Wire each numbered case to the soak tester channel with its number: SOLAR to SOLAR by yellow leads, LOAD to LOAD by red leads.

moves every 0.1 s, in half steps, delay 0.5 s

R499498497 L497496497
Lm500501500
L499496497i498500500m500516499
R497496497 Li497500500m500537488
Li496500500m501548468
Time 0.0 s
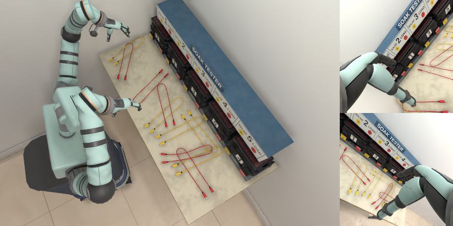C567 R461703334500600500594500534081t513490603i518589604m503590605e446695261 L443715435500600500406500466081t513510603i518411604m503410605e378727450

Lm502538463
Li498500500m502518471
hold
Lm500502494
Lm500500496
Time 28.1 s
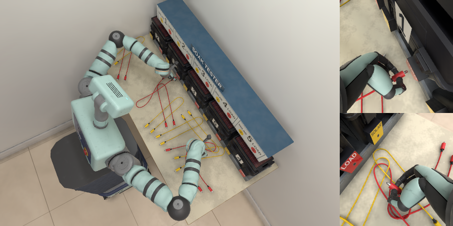C567 R552806325506575566543558430001t515529590i515548591m505538553e513740246 L513806431562575478546443432003t515474590i516454592m506462552e433744456

hold
R503496503499498502500t502521486i505478483
R524494515497494507500 L499494497
R545494526493490510500 L501494498
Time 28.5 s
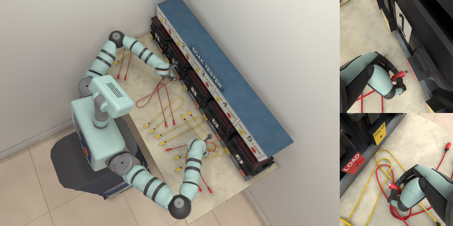C567 R553806326507575566543557431001t515529590i515548591m505538553e513740247 L513806431562575478546443432003t515474590i516454592m506462552e433744456

R551496529491488511500 L504496502
R547494527493490510500 L505496504
R536494522 L505496504
R526494516 L504496502
R512494507 L504496502
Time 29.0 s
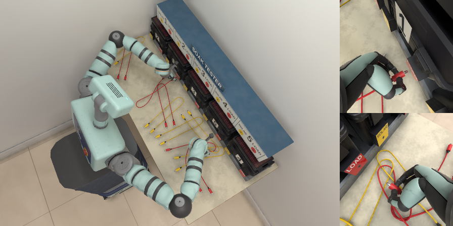C567 R557806328502576565543558431001t514529590i516548592m505538553e517740252 L513805431562575478546443432003t515474590i516454592m506462552e433744456

L506496502
Lt501488495i503513490
Lt502485493i504515488
Lt502483492i504517487
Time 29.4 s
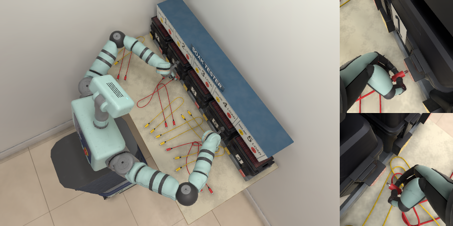C567 R566806333493579562544558431001t514529590i516548592m505538553e521740259 L515805432562575478546443432003t515474590i516454592m506462552e434744456

Lt503481490i505519485
Lt503479488i505520483
Lt504477486i506522480
Li506522481
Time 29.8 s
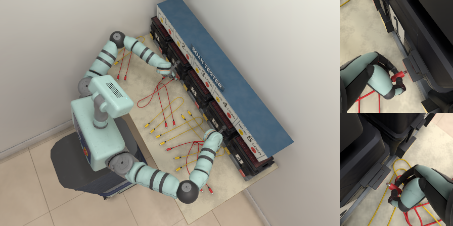C567 R567805334494578562544558431001t514529590i516548592m505538553e521740261 L515805432562575478546443432003t515473590i516454592m506462552e434744456

R499498497
hold
hold
hold
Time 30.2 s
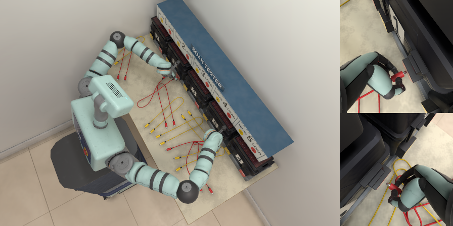C567 R567805334494578562544558431001t514529590i516548592m505538553e521740261 L515805432562575478546443432002t514473590i516454591m506462552e434744456

hold
hold
hold
hold
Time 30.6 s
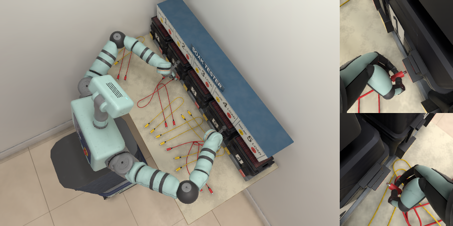C567 R567805333494578562544558431001t514529590i516548592m505538553e521740260 L515805432562575478546443432002t514472590i516454591m506462552e434744456

R504496502
R507496503
R507498503i505478481
R507498505
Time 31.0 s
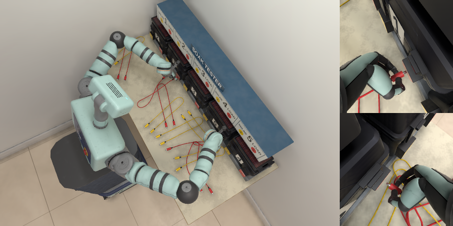C567 R567805333494578562544558431001t514529590i516548592m505538553e521740261 L515805432562575478546443432002t514472590i516454591m506462552e434744456

R507498505
R505496504
hold
R502498501
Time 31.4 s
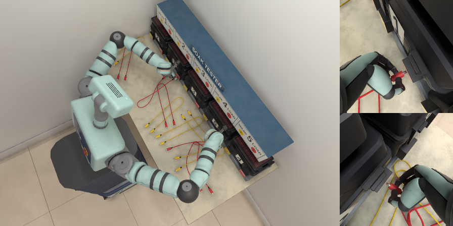C567 R569805334494578562544558431001t514529590i516548592m505538553e522740261 L515805432562575478546443432002t514472590i516454591m506462552e434744456

hold
hold
hold
hold
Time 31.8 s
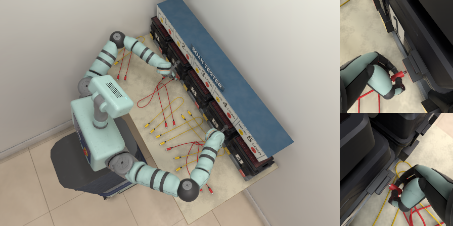C567 R570805335494578562544558431001t513529590i516548592m505538553e522740262 L515805432562575478546443432002t514472590i516454592m506462552e434744456

L503496503499496502500
L505496504498494506500
L507498505498496504500
L507498505
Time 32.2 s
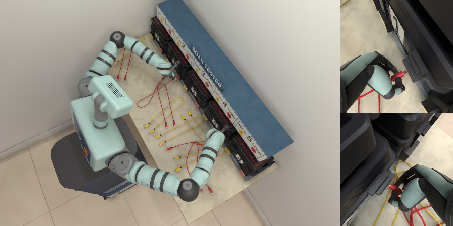C567 R570805335494578562544558431001t513529590i516548592m505538553e522740263 L515805432562575478546443432002t514472590i516454592m506462552e434744456

hold
L506496502
hold
hold
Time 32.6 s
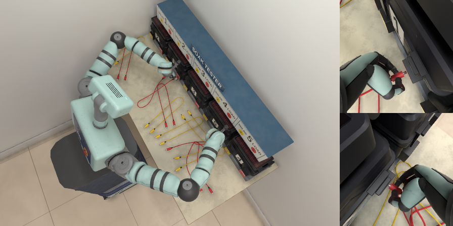C567 R570805335494578562544558431001t513529590i516548592m505538553e522740263 L516805432561576479549443434002t513472590i516454592m506462552e435744455

hold
L507496503t507478486
L511496505
L513496506
